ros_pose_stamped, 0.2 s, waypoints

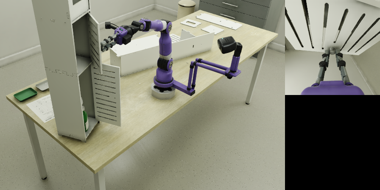R 477 43 497, 99 4 -11, -10 -24 -97, 17. Camera 1178 879 1043, -61 -54 -59, -68 74 2
pose: {position: {x: 0.4766, y: 0.0432, z: 0.4965}, orientation: {x: -0.595, y: 0.447, z: -0.515, w: 0.424}}
gripper: {position: 0.0165}

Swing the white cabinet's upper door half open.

pose: {position: {x: 0.4768, y: 0.0431, z: 0.4966}, orientation: {x: -0.591, y: 0.453, z: -0.515, w: 0.423}}
gripper: {position: 0.0376}
